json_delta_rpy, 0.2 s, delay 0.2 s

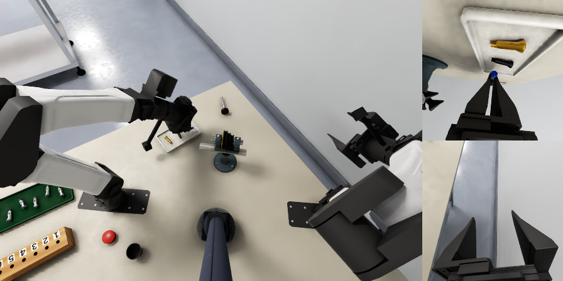R 287 -335 925, 78 20 -60, 59 -55 59, 75. L 303 117 832, 37 -56 -74, 84 54 0, 7. Camera -93 5 1430, 51 4 -86, 8 -100 0

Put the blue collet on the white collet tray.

{"left": {"position": {"x": 1.1, "y": -0.6, "z": 0.6}, "rotation": {"roll": -0.2, "pitch": -0.4, "yaw": 0.0}, "grip": 0.00}}
